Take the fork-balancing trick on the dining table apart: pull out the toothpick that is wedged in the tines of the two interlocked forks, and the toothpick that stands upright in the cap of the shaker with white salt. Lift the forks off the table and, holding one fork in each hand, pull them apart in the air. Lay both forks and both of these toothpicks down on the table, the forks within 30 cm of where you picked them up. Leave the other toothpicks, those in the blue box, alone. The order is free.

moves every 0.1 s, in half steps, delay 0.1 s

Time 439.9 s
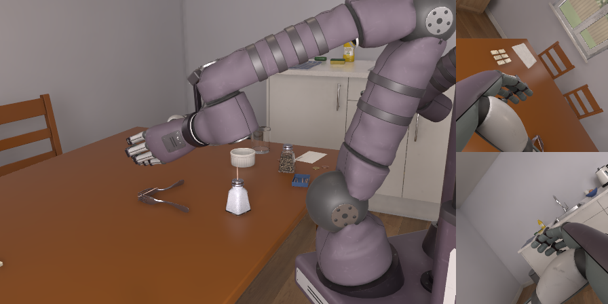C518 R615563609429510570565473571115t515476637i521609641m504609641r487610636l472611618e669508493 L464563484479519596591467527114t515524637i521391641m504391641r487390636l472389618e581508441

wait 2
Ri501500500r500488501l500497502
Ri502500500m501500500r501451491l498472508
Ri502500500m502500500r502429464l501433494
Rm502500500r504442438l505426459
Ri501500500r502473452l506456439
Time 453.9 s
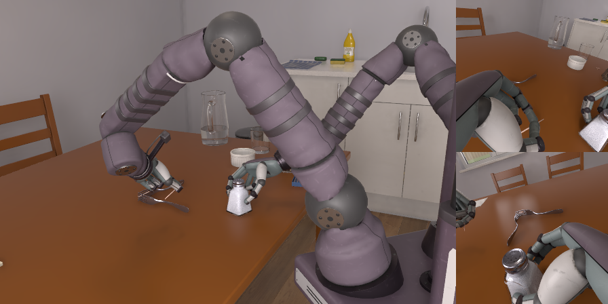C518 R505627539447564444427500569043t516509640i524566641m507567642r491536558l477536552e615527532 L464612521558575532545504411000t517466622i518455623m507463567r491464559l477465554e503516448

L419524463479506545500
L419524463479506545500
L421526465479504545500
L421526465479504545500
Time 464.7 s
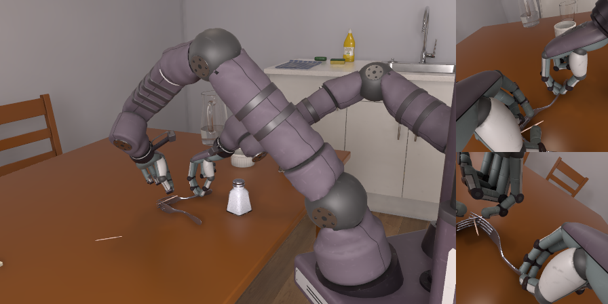C518 R477633563487599498421491561000t517537639i524548641m506546639r491537558l477535552e594549539 L459623542537593503513499401004t516473622i516442623m507465580r491468570l478468563e495523463

hold
L498508507499510499500
L497518514497516500500
Rt503540478i493476486 L498530516497518500500
L502532514499514499500
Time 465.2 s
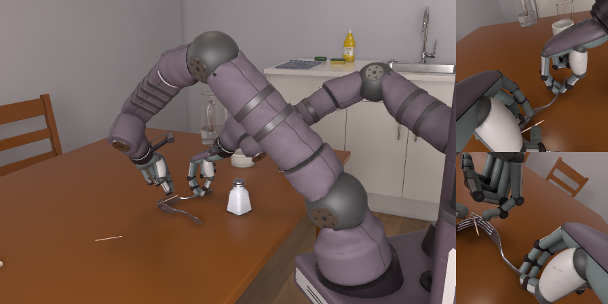C518 R477633563487599498421491561000t516537639i524549641m506546639r491537558l477535552e594549539 L458624543537593501509498400004t516473622i516442623m507465580r491468570l478468563e493525465

L508530506499510499500
L510526502
L510518499
hold
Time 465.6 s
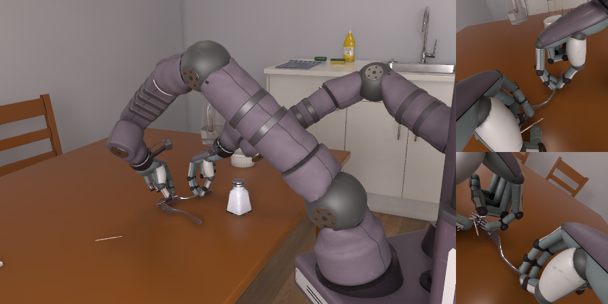C518 R477633563487599498421491561000t516537639i525548641m506546639r491537558l477535552e594549539 L459630544538593498502497400004t516473622i516442623m507465580r491468570l478468563e490529468

hold
hold
Lt501495500i501505500
hold
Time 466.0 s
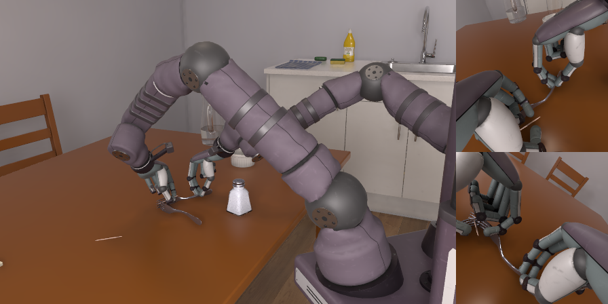C518 R477633563487599498421491561000t516537639i525548641m506546639r491537558l477535552e594549539 L459631544538593498502497400004t516473622i516442623m507465580r491468570l478468563e490529468

Lt500496500i500505500
Li500505500
Li501505500
Rt502540478i492475485m499482489 Lt500499500i501505500
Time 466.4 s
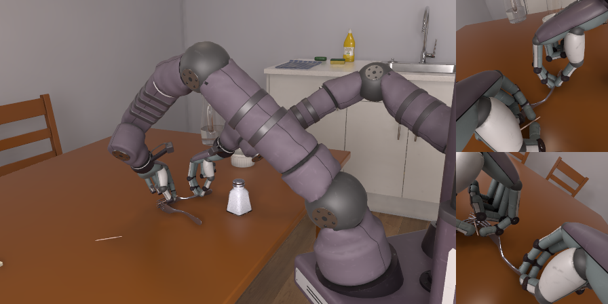C518 R477633563487599498421491561000t516537639i525548641m506546639r491537558l477535552e594549539 L459631544538593498502497400000t517468622i517449623m507465580r491468570l478468563e490529468

Lt500498500i500505500
Lt501497500i500503500
Lt500499500i500501499
Lt500499499i501503498m499500499r500500499l500500499
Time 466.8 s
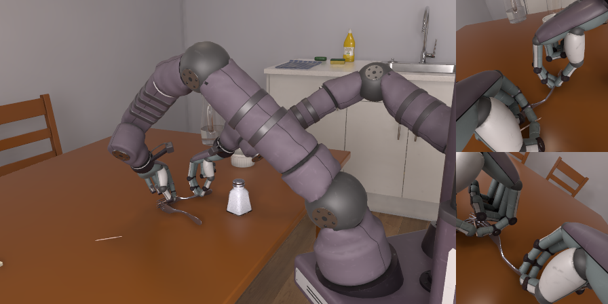C518 R477633563487599498421491561000t516537639i524548641m506546639r491537558l477535552e594549539 L459631544538593498502497400000t517467622i517452624m507465580r491468570l478468563e490529468

Lt500498498i501505497m500500496r500500496l500500497
hold
Lt500496499m500500496r500500496l500499497
Lm500500496r500499496l500499497
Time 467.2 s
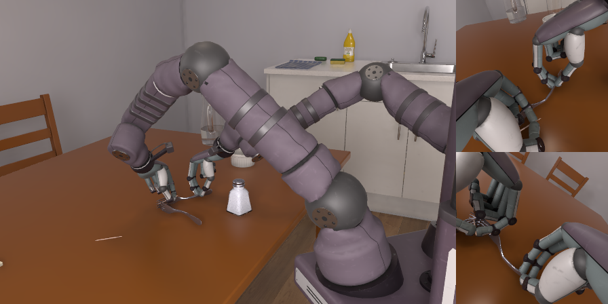C518 R477633563487599498421491561000t516537639i524548641m506546639r491537558l477535552e594549539 L459631544538593498502497400000t517467621i518454623m507465576r491468567l478468560e490529468

Lm500500496l500499497
Lm500500496r500499497l500499497
Lm500500496r500499497l500499497
L506496500
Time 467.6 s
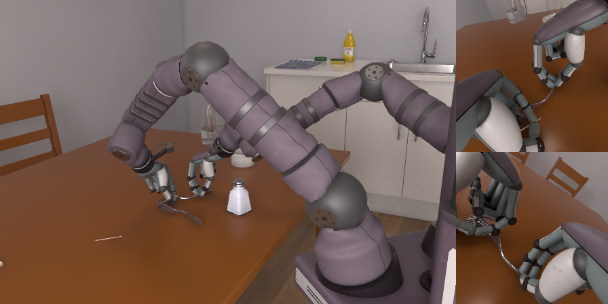C518 R477633563487599498421491561000t516537639i524548641m506546639r491537558l477535552e594549539 L459631544538593498502497400000t517467621i518454623m507465571r491467562l477466556e490529468

L511494500m500499497r500499498l500499498
L520490501
L525488501
L528480501
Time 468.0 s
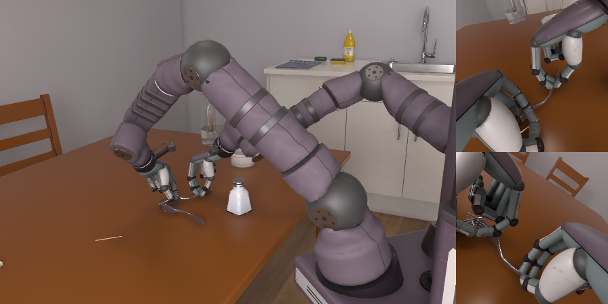C518 R477633563487599498421491561000t516536639i524548640m506546639r491537558l477535552e594549539 L461631545538593498502497400000t516466621i518455622m507464568r491466560l477465554e491528468

L528468501
L521454499
L513444499i501504498m500499500r500499499
L504450499t501497499
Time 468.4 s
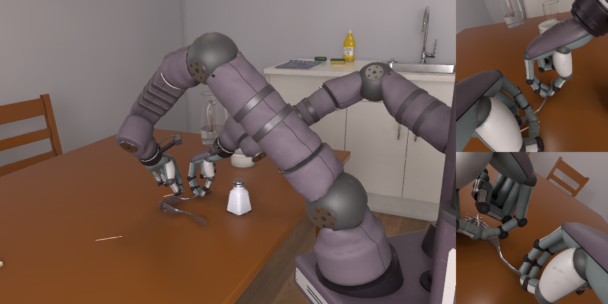C518 R477633563487599498421491561000t516536639i524548640m506546639r491537558l477535552e594549539 L465625545538593498502497400000t516466621i518455623m507464568r491466560l477465554e494525466

hold
L501484499
L501494499
hold
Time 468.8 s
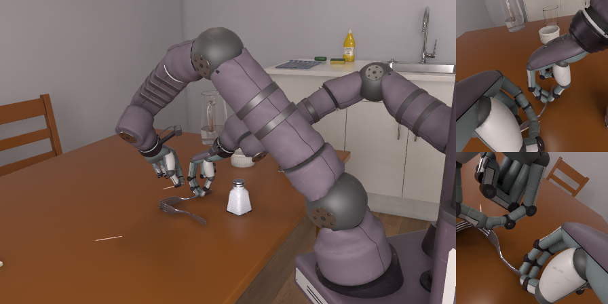C518 R477633563487599498421491561000t516536639i524548640m506546639r491537558l477535552e594549539 L465620545538593498502497400000t517466621i518455623m507463568r491465559l477465554e496523465

hold
R503514497 L485502478503508509500
R503512497 L466508455505516517500
R503510497 L447512432506522527500
R503508497t502540479i493475485m499482490 L438514419509526533500
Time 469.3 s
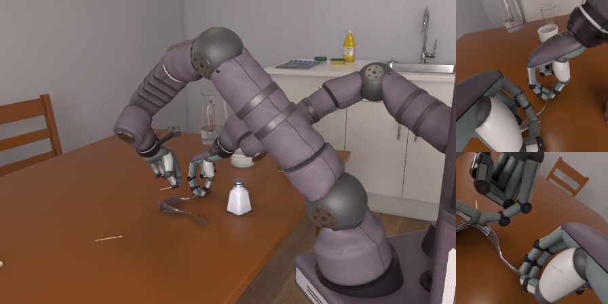C518 R477633563487599498421491561000t516536639i524548640m506546639r491537558l477535552e594549539 L463621542534594497498498400000t517466621i518455623m507463568r491465559l477465554e496522463

R503506497 L432514413509530536500
R503504497 L431518409507532537500
R501504499 L435534413507530534500
R501502499 L442550423506526530500
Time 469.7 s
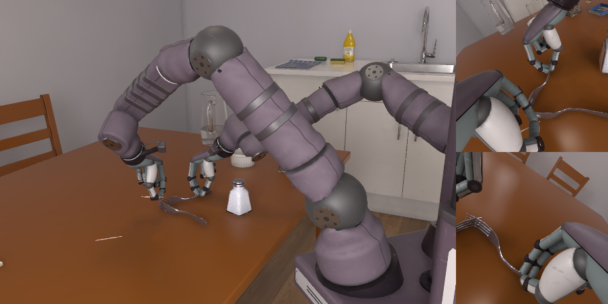C518 R477633563487599498421491561000t515536639i523548640m506547640r491537558l477535552e594549539 L450624528514599498482501402000t517466621i518455623m507463568r491465559l477465554e496521458

L462560448504518521500
R500500497 L481564474
L497552491
R500498497 L500536497
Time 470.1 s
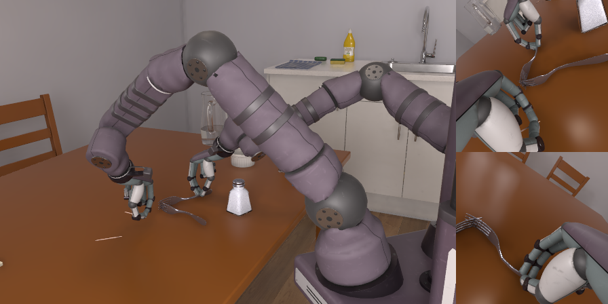C518 R477632563488599498421491561000t515536639i523548640m506547640r491537558l477535552e594549538 L442633518500600500470500405000t517466621i518455623m507463568r491465559l477465554e492524456

L501518499
hold
hold
hold
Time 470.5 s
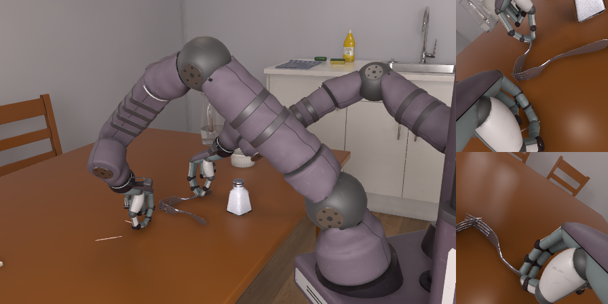C518 R477632563488599498421492561000t515536639i523548640m506547640r491537558l477535552e594549538 L442638518500600500470500405000t517466621i518455623m507463568r491465559l477465554e490526457

hold
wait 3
R501500499t500522492i497487494m500490495 Lt500499500i500502499
Rt500501500i500499500m500499500 Lt501500500i500501500
Rt500498500i500502500m500502500 Lt500502500i500498500
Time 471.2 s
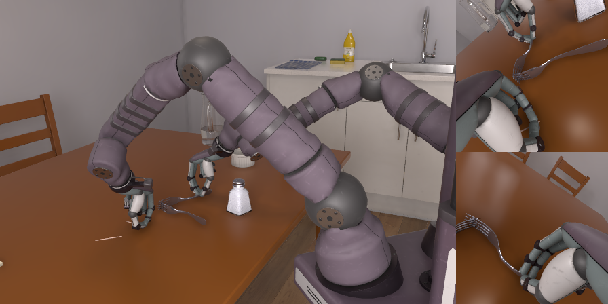C518 R477632563488599498421492561000t515536639i523548640m506547640r491537558l477535552e594549538 L442638518500600500470500405000t517466621i518455623m507463568r491465559l477465554e490526457

Rt500497500i500504500m500504500 Lt500505500i500495500
R503500500t500492500i501510500m500510500r500498503l500499503 Lt499511502i499486500m500501503r500501503l500501502
Rt500491500i500509500m500509500r500497507l501498505 Lt499508500i498485500m500501507r500502506l500502505
Rt500495500i500504500r500496508l501498505 Li498488500m500502509r500502507l500501506
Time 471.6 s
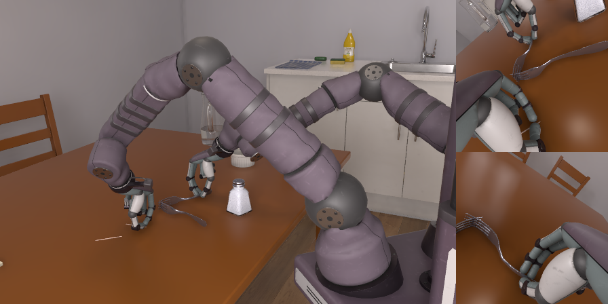C518 R477633562488599498421492561007t515531639i523553641m507552640r491536558l477535553e594549538 L442638518500600500470500405000t517471622i518449623m507463568r491465559l477466554e490526457

Rm500501500r500499507l500499506 Li499497500m499501507r500501506l500501505
Rt500501500r500499505l500499505 Li500501500m499500505r500501505l500501504
Ri501500500l500499504 Li500502500
Rr500499502 Li500502500
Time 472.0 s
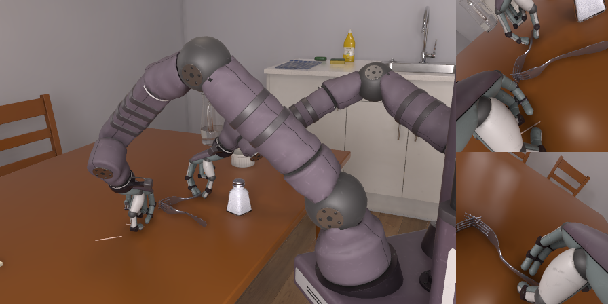C518 R477633563488599498421492561017t515526639i523557641m506557640r491533568l477533560e594549538 L442638518500600500470500405008t516476621i516439623m506465578r491467568l478468561e490526457

Lr500500501
Rl500500501
Lm500500501
R501494499 L501494499
R501472499 L501472499
R501446499 L501446499
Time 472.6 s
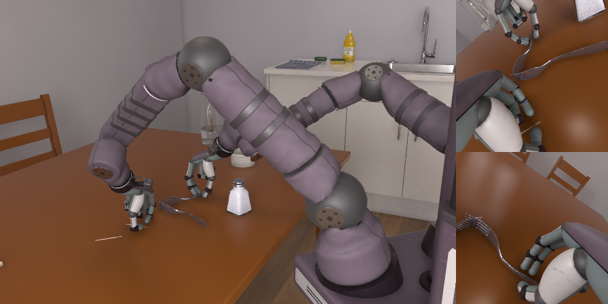C518 R477632563488599498421492561017t515526639i524557641m506557640r491532570l478532563e594549538 L442638518500600500470500405008t516476621i516440623m506465580r491468570l478468562e490526457

R503430497 L503428500
R503430497 L503430500
R503452497 L503452500
hold
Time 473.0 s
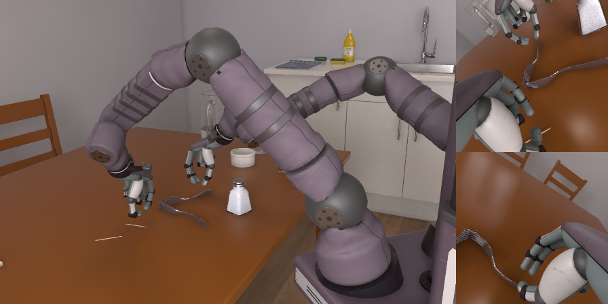C518 R477622563488599498421492561017t515526639i524557641m506557640r491532570l478532563e595545537 L442628518500600500470500405008t516476621i516440623m506465580r491468570l478468562e495522455

hold
L501496499
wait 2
Lt500501502i499498502m500500501
Lt501508510i499488510m500500511r500501506l500501502
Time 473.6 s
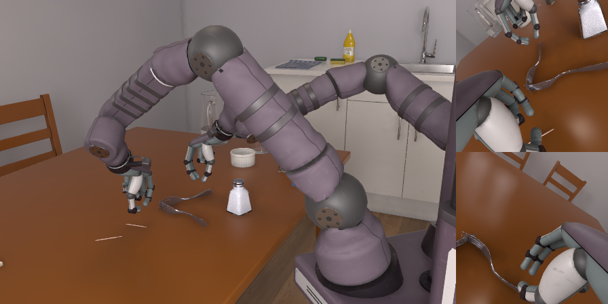C518 R477620563488599498421492561017t515526639i524557641m506557640r491532570l478532563e596544536 L442626518500600500470500405008t516476621i516440623m506465580r491468570l478468562e496521455

Lt500525518i500471516m498486538r499498527l500505518
Lt502538515i504459514m497453555r497465558l495490549
Lt500537505i505465506m498430544r497435557l491450559
Lt499522498i505481501m500451519r498429532l493424535
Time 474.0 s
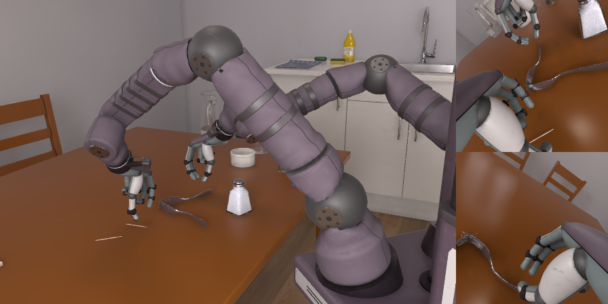C518 R477620563488599498421492561017t515526639i524557641m506557640r491532570l478532563e596544536 L442626518500600500470500405056t517501640i516410640m504450621r490463604l477473587e496521455

Lt498510497m501472502l498440507
Lm500488500r500481499l502468493
Lm500492500l502488495
R496498496496500501500t500502500i499498500m500499500 L514496500501506499500t499489502i500512500m500512500r500511500l502510499
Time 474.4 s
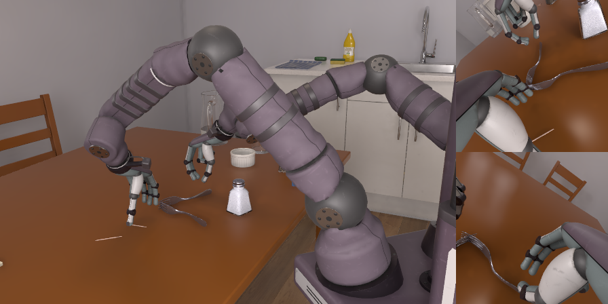C518 R477620563488599498421492561017t515526639i524557641m506557640r491532570l478532563e596544536 L442626518500600500470500405114t516524638i521391641m504394640r488392636l470395621e496521455

R483500491490502504500t501508499i499496499m500496499r500501498l500500498 L537494501502516496500t500489502m500512500r500512500l502512501
R469502485480504508500t500503499i500498499m500498499r500501500l500500499 L561492503500530492500t500486501i500511499m500512500r500511499l501512500
R458504476473504509500t500499500i500501500m500501500r500500501l500500501 L578492507500538489500t500487500i500511500m500512500r500511500l500510499
R450502473467504512500m500502501l500500501 L587490509500544486500t500488500i500512500m500512500r500512500l500511500
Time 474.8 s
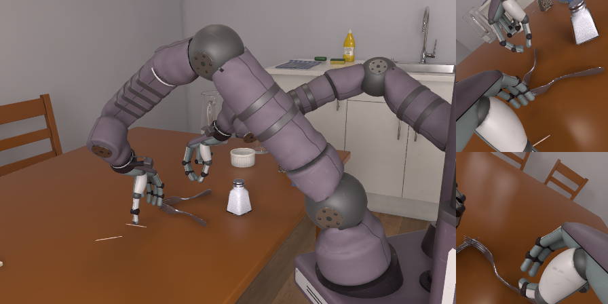C518 R474621561486599493422494562008t516531639i523554640m506554640r491533569l478532562e594546537 L446625518502600500463501407093t515512640i521403641m504404640r488402636l473405621e496521455

R449506471466504513500 L590490509500546486500t500488500i500512500m500512500r500512500l500511500
R446506471466504513500 L592488507500546486500t500488500i500512500m500512500r500512500l500512500
R447506470466504513500 L593490509500546486500t500489500i500512500m500512500r500512500l500511500
R453506473467504512500 L587490509500544489500t500492500i500512500m500512500r500512500l500512500
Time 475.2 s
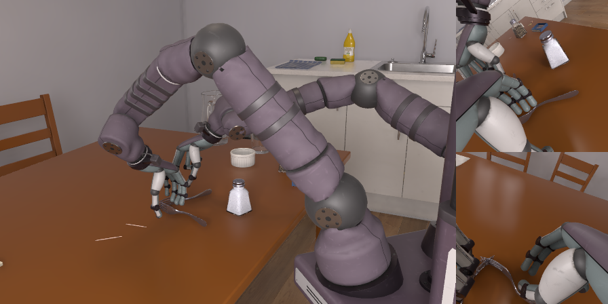C518 R465621556479594474423501564014t515528639i523556640m506557641r491532570l478532563e589555538 L461624520510600499440505420061t515496640i521419641m504420641r488418636l473420621e497520456

R460504477473504509500 L579492508500540489500t500495500i500512500m500512500r500512500l500512500
R472502485480504508500 L559492505500530492500t500496500i500512500m500512500r500512500l500511500
R485500490 L535496503t500495500i500511500m500505500r500511500l500505500
Lt500493500i500505500m500505500r500505500l500502500
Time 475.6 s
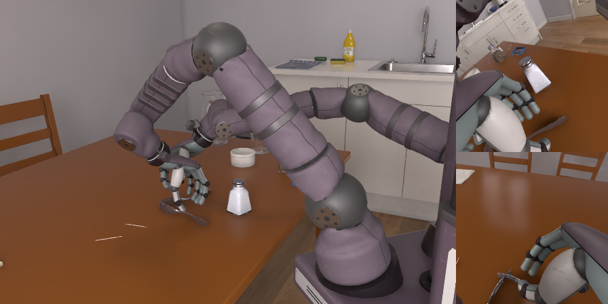C518 R457622551474587459425508565014t515528639i523556640m506556641r491532570l478532563e584563537 L475623521515599496423509436036t515487640i521435641m504436641r488434636l473436621e498520457

Lt500490500i500503500m500503500r500503500l500501500
Lt500498499i500503499
Lt500493498i500506498m500504499
R503500500 L501500499t500497500i500501500m500501500
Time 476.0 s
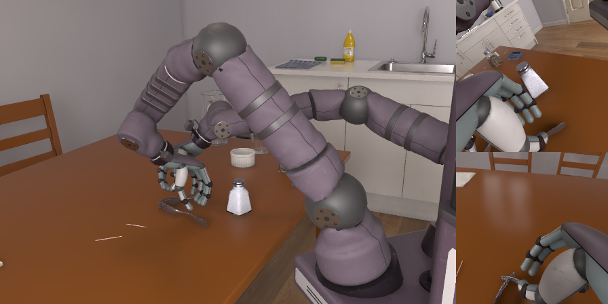C518 R456622550473586458425508566014t515528639i523556640m506556641r491532570l478532563e583564537 L477623521516599496422510439022t515478640i521441641m504441641r488440636l473438621e497520458

R504514499e500514506 L503514497t500490499i500503499m500502499
R504532496 L504530496t500499501i500497501m500499500
R502540493 L504540496
R500538492 L503538497
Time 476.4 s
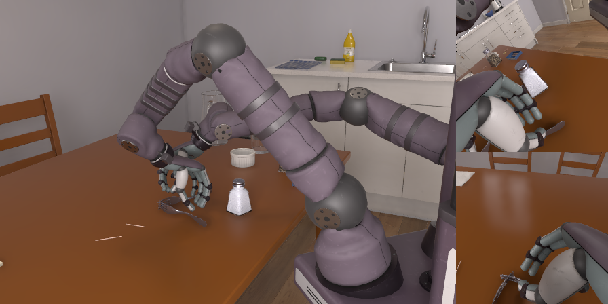C518 R456625550472586458425508566014t515528639i523556640m506556641r491532570l478532563e584565538 L477625521516599496422510438012t515471639i521444639m504443640r488441636l473438621e497521458

R497532491 L503532497
R496526490 L503528497t500501500
R497516491 L503518497
hold
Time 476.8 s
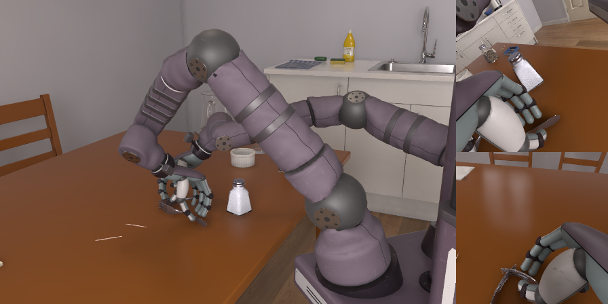C518 R455631549473586458425508565014t515528639i523556640m506556641r491532570l478532563e583567538 L477631521516599496422510438017t515474640i521442640m504442640r488441636l473438621e494523460

hold
hold
R501498499t500504500i500496500m500495500 Lt500495500i500505500m500504500r500505500l500505500
hold
Ri500496500m500495500 Lt500495500i500505500m500504500r500505500l500506500
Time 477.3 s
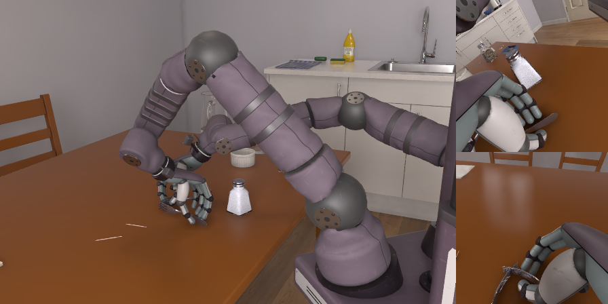C518 R455632548472586458425508566012t515529639i523555640m506555641r491532570l478532563e582568537 L477633521516599496422510438016t515474639i521443641m504443640r488442636l473440621e494524460

Rt500503500i500496500m500495500 Lt500496500i500505500m500504500r500505500l500506500
Rt500503501i500496501m500495500 Lt500496500i500505500m500504500r500505500l500506500
Ri500495500m500495499 Lt500496500i500505500m500504500r500505500l500506500
Rt500499500i500498500m500499499 Lt500496500i500505500m500504500r500505500
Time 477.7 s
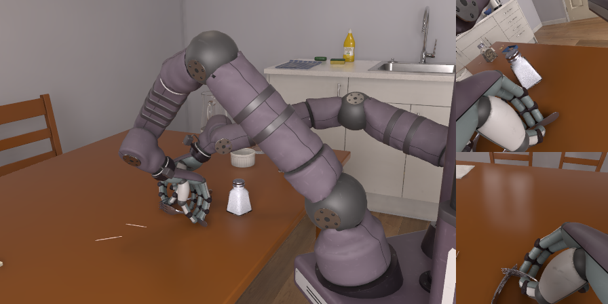C518 R455632548472586458425508566001t515533639i523550641m506549641r491532570l478532563e582568537 L477633521516599496422510438003t515467640i521450641m504449640r488449636l473448621e494524460

Rt501508497i499497498m499496497r500500499l500500499 Lt500501500i500500499m500504501
Rt501517493i498494496m499492495r500500496l500500497 Lt500495498i499503498m500500499r500501499l500502500
Rt502523491i498491495m499489494 Lt501485495i499507496m500501498r500503498
Rt502521492r500500496l500501497 Lt502477492i499511496m500503497
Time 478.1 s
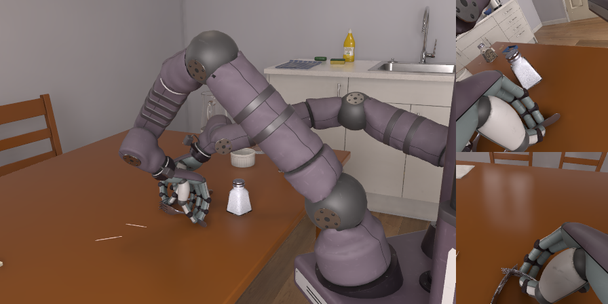C518 R455632548473586458425508566000t515535639i523548640m506548640r491532569l478532561e582568537 L477633521516599496422510438001t515467640i521452640m504452641r488452637l473452621e494524460

Ri498491496r500501496l500501497 Lt502477492i499512495m500505498
Rl500501497 Lr501504498l500501500
Rr500501497l500501497 Li498513494r501505498
Rr500501497l500501497
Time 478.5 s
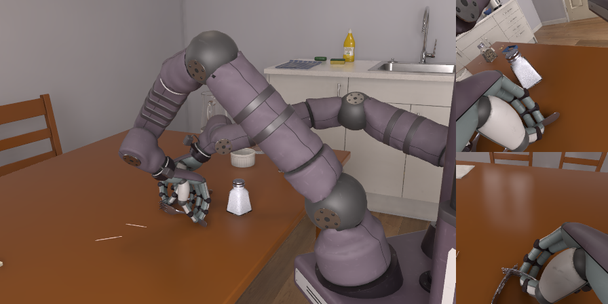C518 R455632548472586458425508566000t515536639i524547640m506547640r491533563l478533557e582568537 L477633521516599496422510439000t515464639i522452641m504452640r487452636l473453621e494524460

hold
Rr500501497l500501497
hold
hold
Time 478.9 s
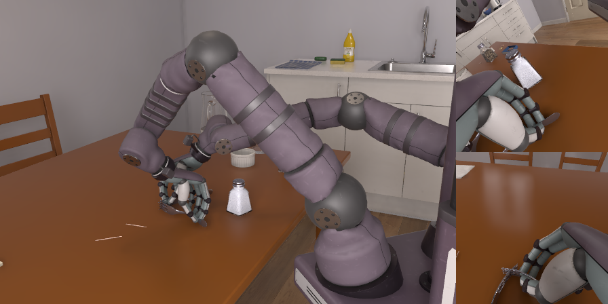C518 R455632548472586458425508566000t515536639i523547640m506547640r491534560l478534554e582568537 L477633521516599496422510439000t515465639i522452641m504452640r487452636l473454621e494524460

Rr500502499l499501499
hold
R503496500
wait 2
R504478499t504532485i496486493m499484491 L501480499t504467485i496519491m501508496r502507497
R504458499t505540479i495482490m499480488 L501460499t505459478i496523487m501511494r502508496
R504436499t505541478i495482490 L501438499t505458477i494524486
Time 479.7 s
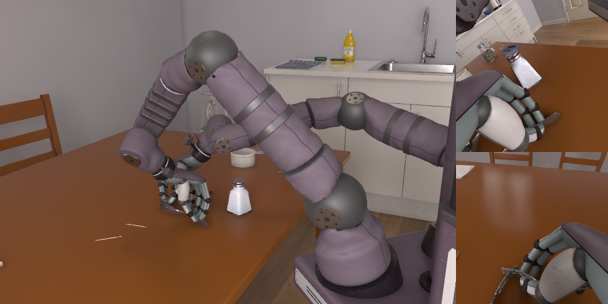C518 R455632549473586458425508566000t515536639i523547640m506547640r491536558l477536552e582567537 L477632521516599496422510439000t516465639i523453641m504452640r487452636l473454621e494523460

R503428500t505541477i495481489m499479487 L503430497t505456476i494525485m500512494l500501500
R501432499 L501434499t505457477
R501444499t506541477 L501446499
R504464499 L501466499
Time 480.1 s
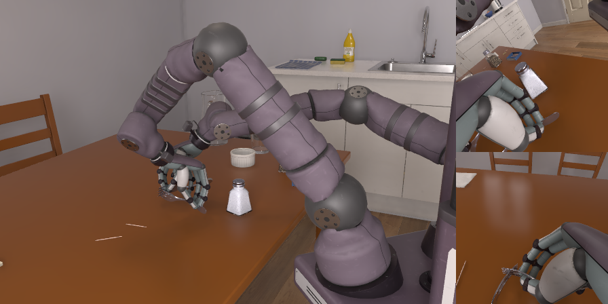C518 R455621549472586458425508566000t515536639i525546639m506547640r491536558l477536552e583563536 L477622521516599496422510439000t515463639i521452641m503452640r488452636l473455621e498520457

L501482499
R504492499500498500500
hold
hold
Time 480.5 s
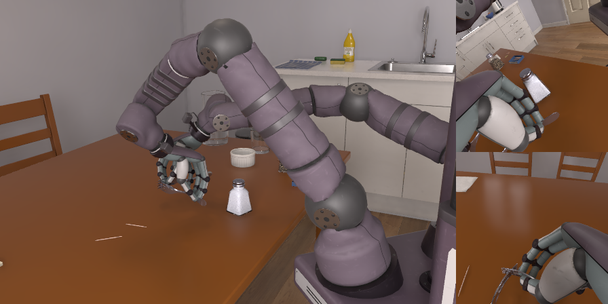C518 R455617549472586458425508566000t515536639i525546639m506547640r491536558l477536552e583562536 L477618521516599496422510439000t515463639i520452641m503452640r488452636l473455621e500518456

hold
R497498503 L507498496
R490498507 L514498492
R484496509 L520498487
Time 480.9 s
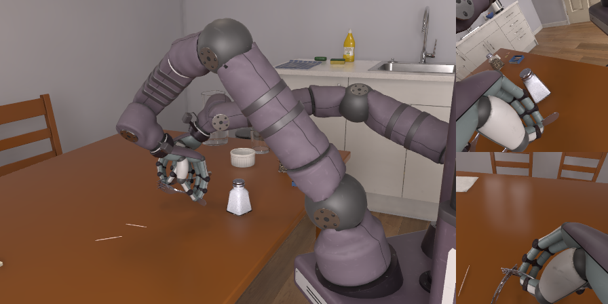C518 R455617548473586458425508565000t515536639i525546639m506546640r491536558l477536552e583562536 L477618521516599496422510439000t515463639i520452641m503452640r488452636l473455621e500518456

R482494516t506543476i493484491m499481488 L525498482
R481492521i494487493m499484490 L529500481
R482492525i494488493m499484489 L532502478t508457476r501506497
Ri495487492 L529502481
